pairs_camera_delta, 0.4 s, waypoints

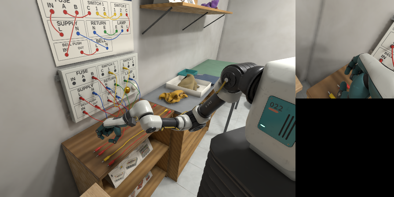R -188 191 658, -36 91 23, -93 -37 2, 9, tips 18 29 106, 18 64 108, 6 43 74, -10 40 66, -21 39 60. Base. Camera 1404, 0 -88 -47

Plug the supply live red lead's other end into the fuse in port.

position x=+13 y=+28 z=+64 rotation rx=-16.6 ry=+18.7 rz=+1.8 grip=+1 thumb thumb_x=+0 thumb_y=+0 thumb_z=+0 index index_x=+0 index_y=+0 index_z=+0 middle middle_x=+0 middle_y=+0 middle_z=+0 ring ring_x=+0 ring_y=+0 ring_z=+0 little little_x=+1 little_y=+0 little_z=-1 | base forward=+0 left=+0 turn_left=+0.0
